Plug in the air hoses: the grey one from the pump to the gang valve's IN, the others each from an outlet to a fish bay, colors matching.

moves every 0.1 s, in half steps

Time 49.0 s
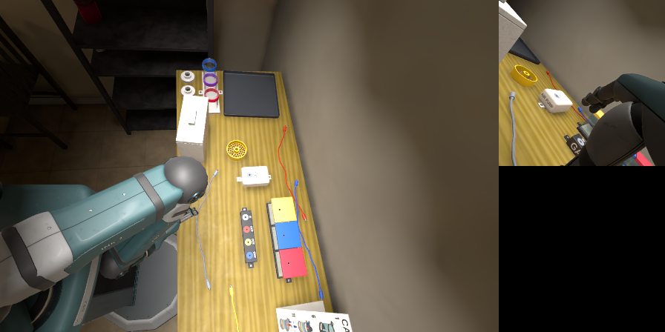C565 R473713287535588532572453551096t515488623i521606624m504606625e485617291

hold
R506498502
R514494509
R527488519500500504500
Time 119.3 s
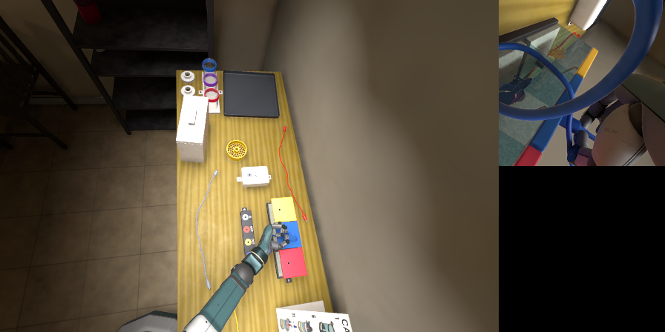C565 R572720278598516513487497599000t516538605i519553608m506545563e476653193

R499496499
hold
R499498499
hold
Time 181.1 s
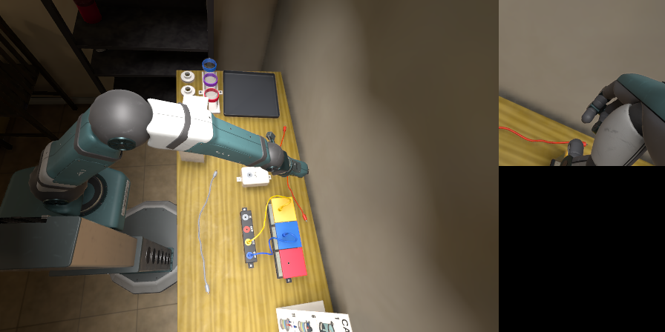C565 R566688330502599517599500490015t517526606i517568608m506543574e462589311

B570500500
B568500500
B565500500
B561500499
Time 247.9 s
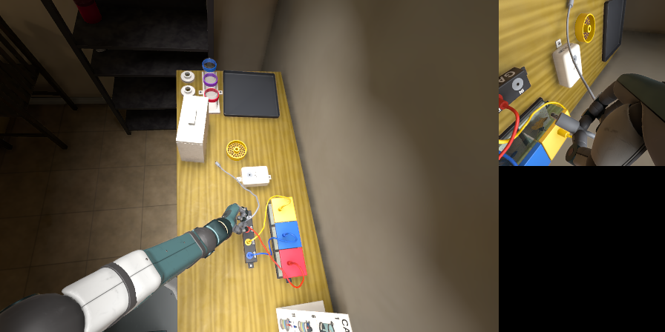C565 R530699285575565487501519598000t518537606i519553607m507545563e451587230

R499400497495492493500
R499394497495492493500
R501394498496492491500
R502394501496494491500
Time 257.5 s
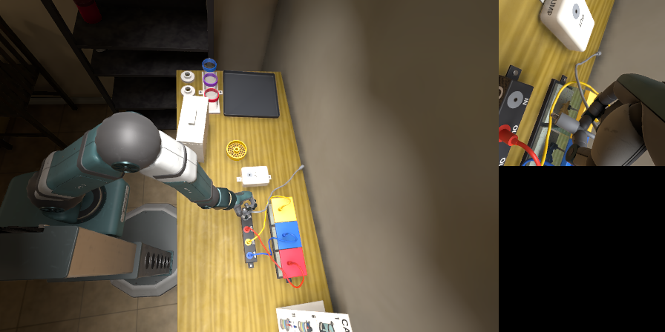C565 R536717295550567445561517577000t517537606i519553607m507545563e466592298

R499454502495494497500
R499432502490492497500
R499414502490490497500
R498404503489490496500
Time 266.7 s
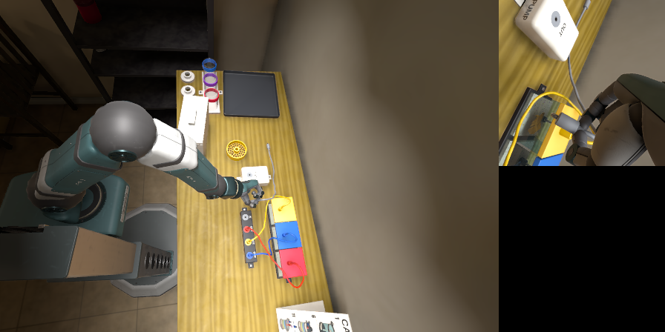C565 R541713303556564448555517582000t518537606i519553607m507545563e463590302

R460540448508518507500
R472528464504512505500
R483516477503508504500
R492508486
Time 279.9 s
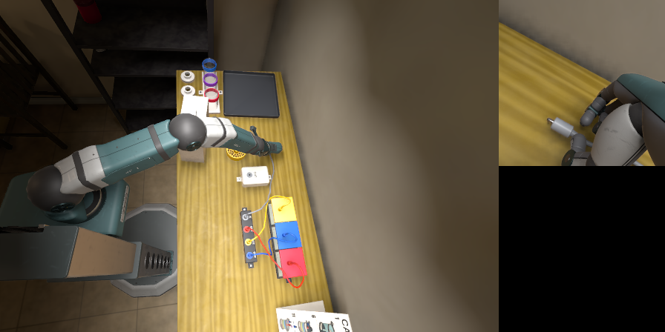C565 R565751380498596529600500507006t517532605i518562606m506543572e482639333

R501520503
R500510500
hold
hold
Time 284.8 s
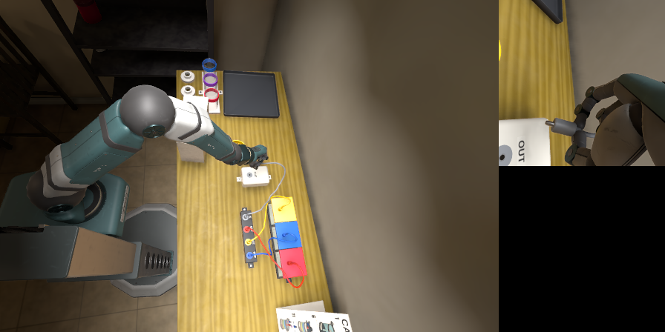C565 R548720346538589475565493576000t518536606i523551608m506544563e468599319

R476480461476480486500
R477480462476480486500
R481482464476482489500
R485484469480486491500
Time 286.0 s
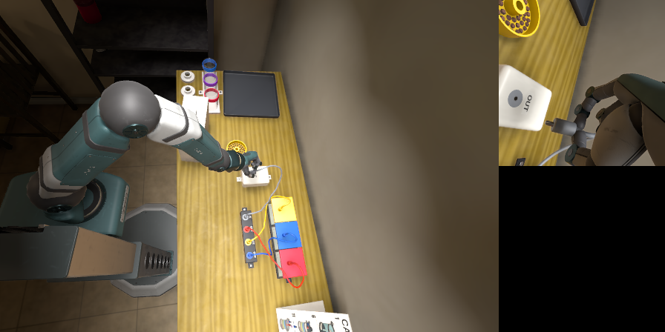C565 R542714336554576465550505587000t518536606i523551608m506544563e463592315

R500502504500498491500
R501504507501496482500
R501506510502494476500
R499508511503492470500
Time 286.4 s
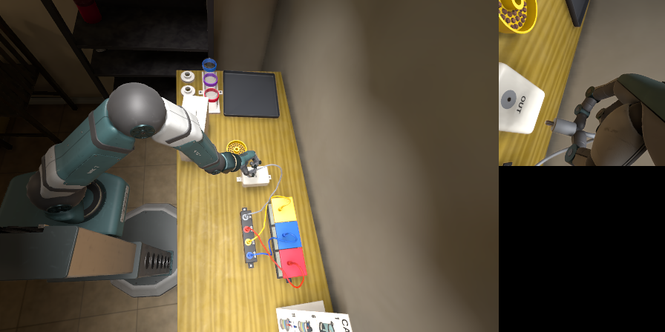C565 R543715338565568468547497588000t518536606i523551608m506544563e465595316

R498510512502492464500
R498512515502492463500t501509496i498491495m500501500
R498514515502492463500t501511494i498490493
R498516512502494463500t502513493i500488491
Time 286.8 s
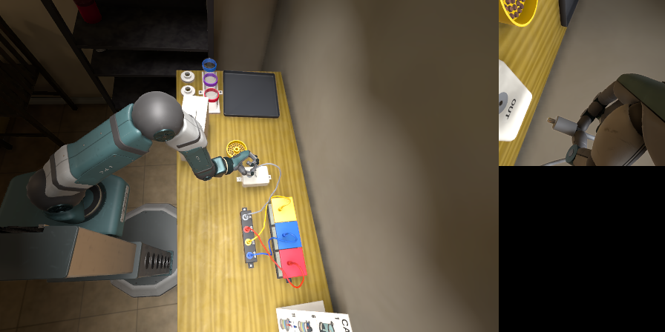C565 R543717341583549473539484591000t517536606i519552608m506545563e472604320

R498516512502494463500t502515492i503486490
R497524510503496470500t503516491i504484489
R496530507504498477500t503518490i504483488
R498532503503498483500t503516491i504484489
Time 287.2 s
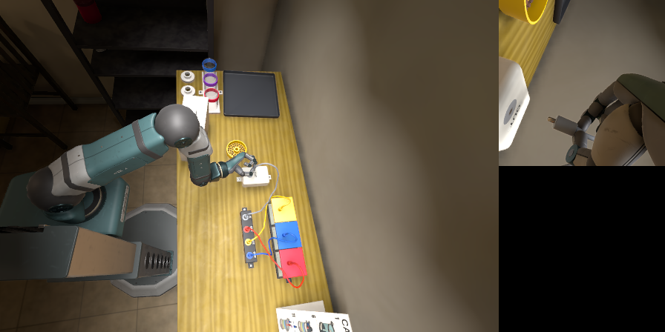C565 R543722343592531476532474591000t517537606i519552608m506545563e479619324

R497528501t502512494i503488492m500500499
R498516499t502508496i502491494
R500504500501500498500
R500500500
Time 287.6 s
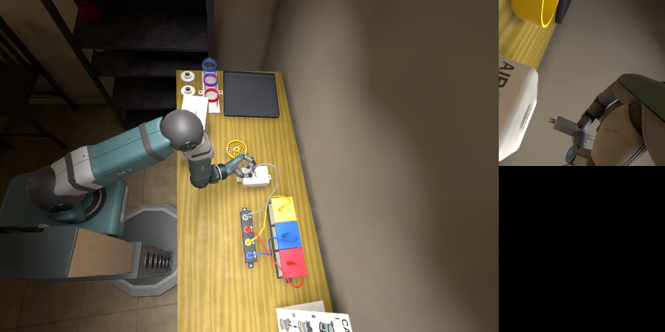C565 R543725343593529477531473591000t517536606i519552608m506545562e481625325

hold
hold
R498504499497500501500
R498510499494500499500
R496516500489498499500
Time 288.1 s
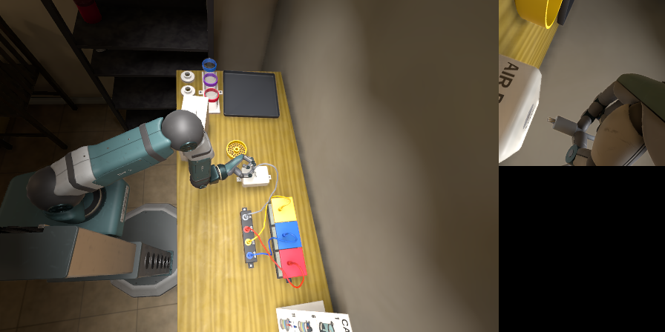C565 R543726342593528476531475592000t517536606i519552608m506545562e481626326

R495520502488498498500
R496518500489498499500
R498514499492498498500
R498512499
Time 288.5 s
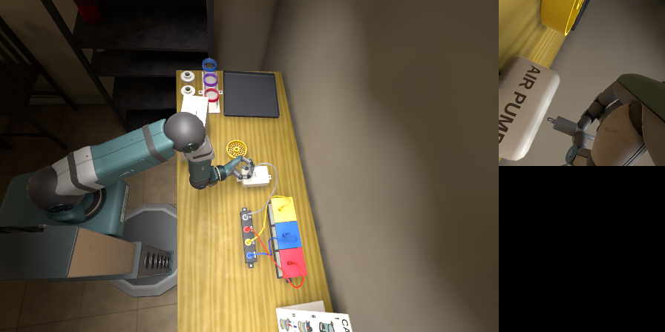C565 R542729342594525475530482594000t517536606i519552608m506545562e482629326

R499510502
R500508500
R500510500
R500510500t502510495i502490493m500500501
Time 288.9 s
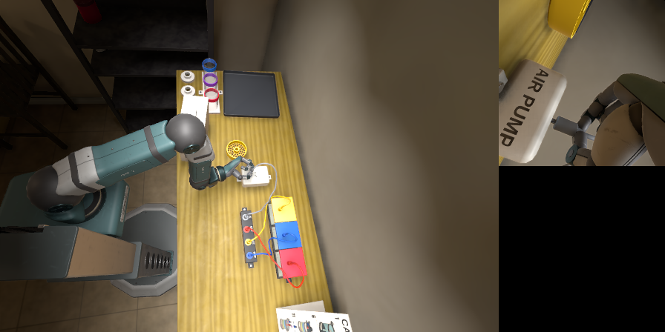C565 R542731343594524475529482594000t517536606i519552608m506545562e483631327

R500508500499500502500t502512494i503488492
Rt502514493i503486491
Rt502515492i503485490
Rt503517490i504484488
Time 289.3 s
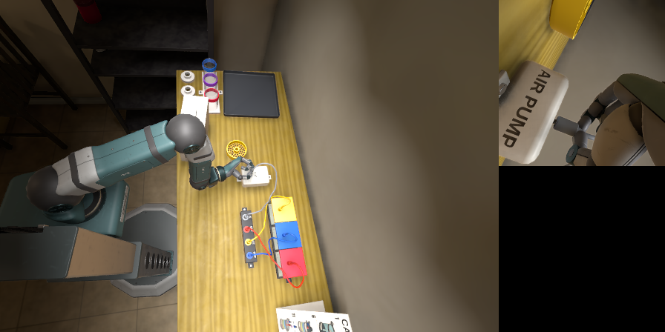C565 R542731343594525475529482594000t517536606i519552608m506545563e483631327

Ri504483487
R498508499t503518490
R498510499
R497514498
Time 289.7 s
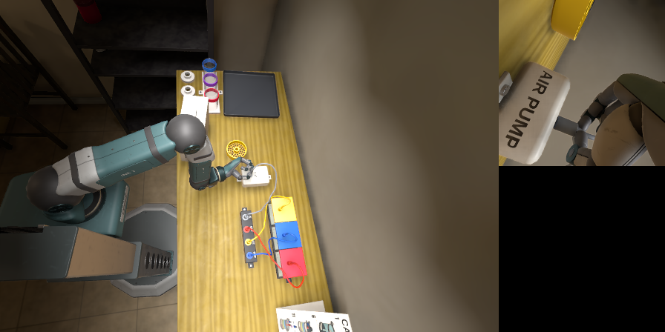C565 R541732343594525475529482594000t517537606i519552608m506545563e483631327

R498516499t503517490
R498516499
hold
R500514500
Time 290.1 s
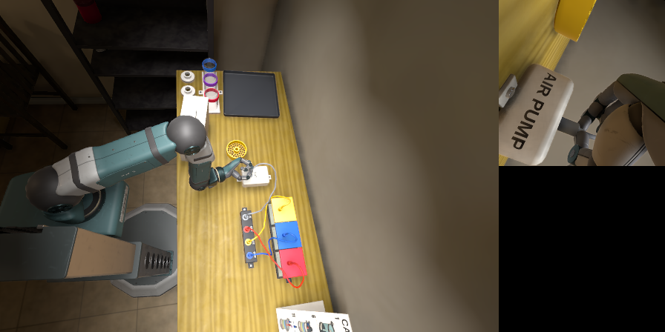C565 R541733342594525475529482594000t515537605i519552608m506545563e483632327

hold
hold
R500516500
R500520500
hold
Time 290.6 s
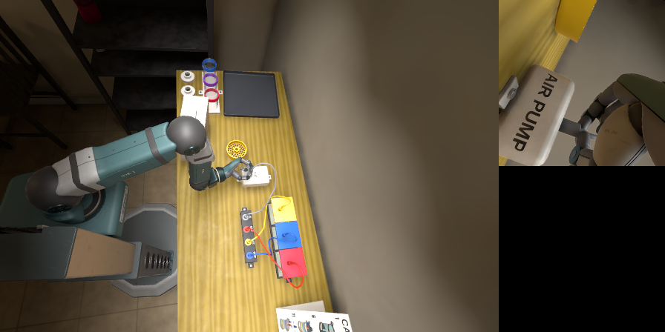C565 R541733343594524475529482594000t514538605i519552608m506545563e483633327

hold
R498516499
R499512497
R499506497
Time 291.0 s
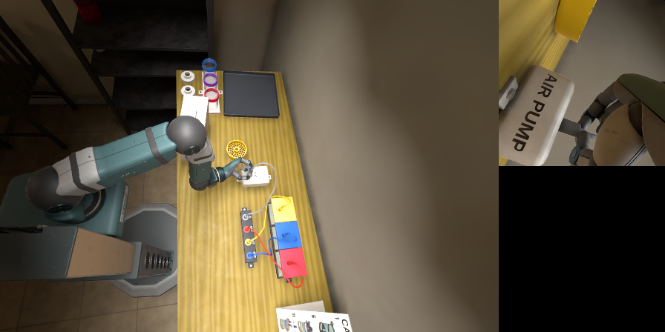C565 R541733343594525475529482594000t514538605i519552608m506545563e483633327

R498500499
R498498499
R499496497
hold
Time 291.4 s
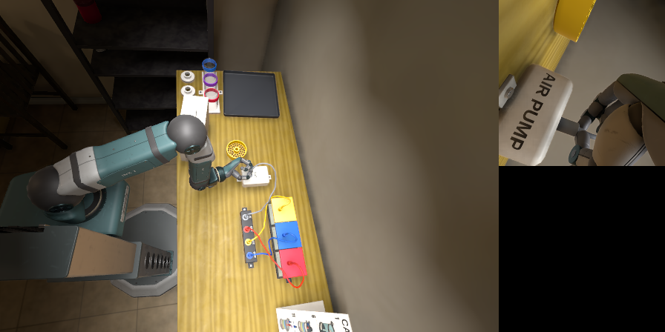C565 R541732342594525475530482594000t515538605i519552608m506545563e483632327

hold
R500498500
hold
Ri504483488
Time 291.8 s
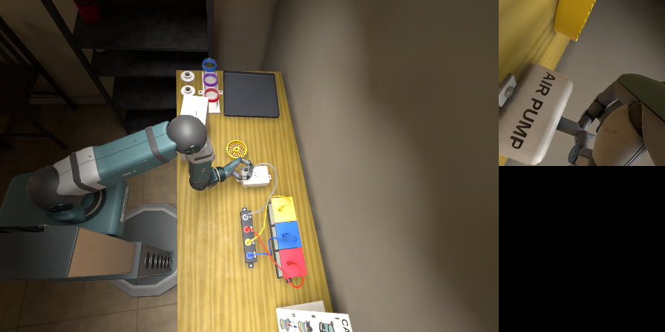C565 R541732342594525475530482594000t515538605i519552608m506545563e483632327

Rt504510495i502490492m500500502
Rt503499501i500505498m500499505
Rt502492500i498515500m500497508
Rt501488502i498515500m500499508
Rt501490501i498512500m500500506
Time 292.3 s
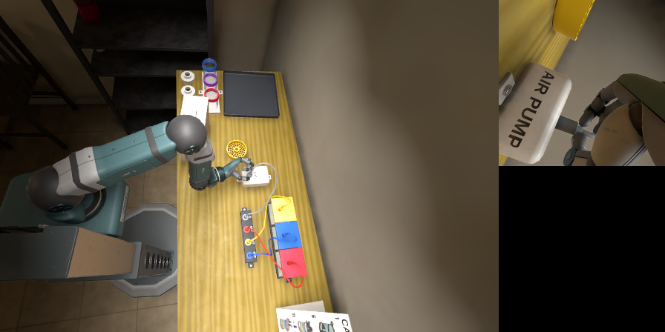C565 R541732342594525475530482594007t517531605i518564608m506543570e483631327

Rt500494501i499504500m500501504
Rt500499500
hold
hold
R497500501
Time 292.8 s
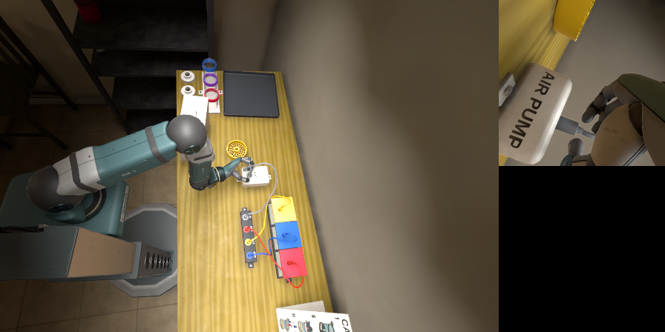C565 R541732342594525475530483594014t517527606i517568608m506544574e483631327

R489498503
R479492504500498500500
R468482508498496503500
R460470510498494508500
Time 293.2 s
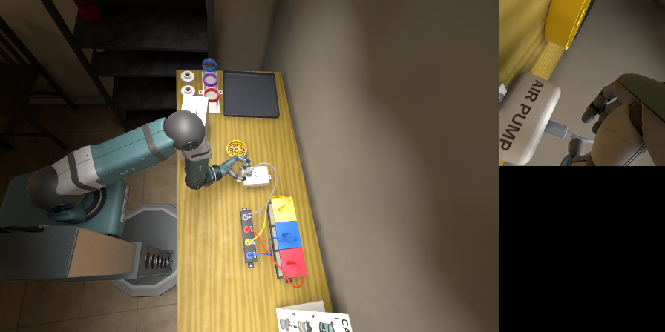C565 R536729344594527477528484595014t517527606i517568608m506544574e482629328

R458446509495496518500
R464426503492498527500
R474414490493502533500
R483410477497506535500
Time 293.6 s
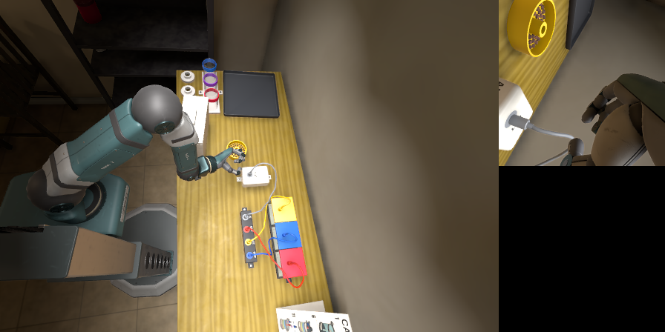C565 R529714343587544476529494595014t517527606i517568608m506544574e471605325

R489410471498510536500
R491412470500512537500
R492412468500514537500
R492414468501514535500
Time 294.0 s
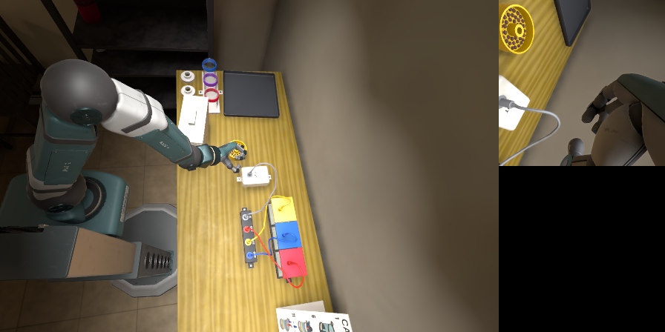C565 R526696337570564469538503592014t517527606i517568608m506544574e449581313

R490422472500514532500
R493436476499512527500
R498454483499508518500
R499474490500506512500
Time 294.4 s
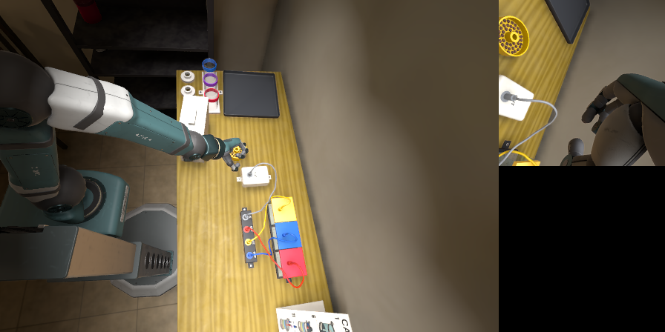C565 R524684332556575464544509589014t517527606i517568608m506544574e432572306

R500488496
hold
hold
hold
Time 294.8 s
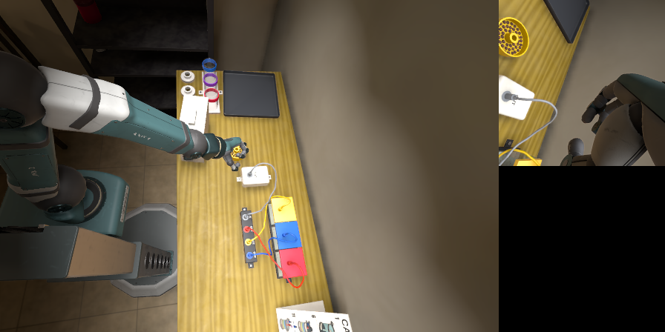C565 R524683332554576464545510589014t517527606i517568608m506544574e431571305

hold
hold
hold
hold
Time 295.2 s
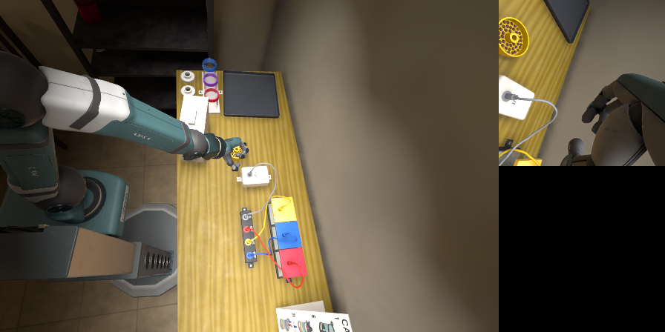C565 R524683332554576464545510589014t517527606i517568608m506544574e431571305

hold
hold
hold
hold
